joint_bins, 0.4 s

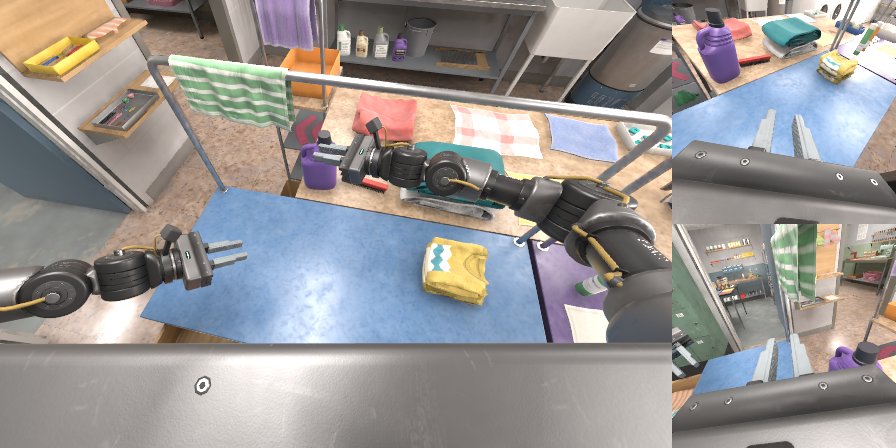R joints 60 31 -80 99 -6 -3 59, 592 35 1193, 39 91 -16, 92 -39 7, 19. L joints 48 76 -99 131 5 -6 45, 380 225 1090, 46 -76 -46, -87 -48 -7, 24. Torso joints 943. Base. Head 0 58. Camera 119 0 1624, 53 0 -85, 0 -100 0

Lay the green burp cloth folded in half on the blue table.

111 111 137 102 156 148 117 43 110 128 125 118 161 151 120 56 128 128 128 128 128 128
